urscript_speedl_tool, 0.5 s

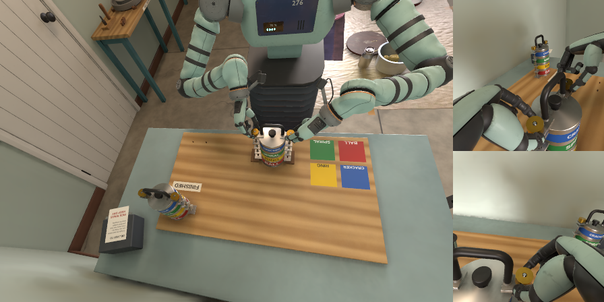R -21 596 394, 48 83 -30, -54 1 -84, 11, tips 11 23 104, 13 57 105, 6 36 58. L 91 595 372, -43 82 38, 65 -1 76, 11, tips 12 -23 104, 16 -57 106, 6 -37 56. Base. Camera 775, -17 86 48, 98 19 0

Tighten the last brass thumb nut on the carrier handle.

speedl(in_tool([0.000, 0.006, -0.002, 1.16, 0.00, -1.67]), a=5) # right
rq_move(206) # right
set_thumb([0.004, -0.005, 0.002]) # right
set_index([0.000, 0.005, 0.001]) # right
set_middle([0.000, 0.000, 0.010]) # right
speedl(in_tool([0.005, 0.003, 0.002, 1.17, 0.02, -1.66]), a=5) # left
rq_move(209) # left
set_thumb([0.002, 0.006, 0.002]) # left
set_index([-0.002, -0.007, 0.000]) # left
set_middle([-0.002, 0.000, 0.012]) # left
set_base([0.000, 0.000, 0.000])
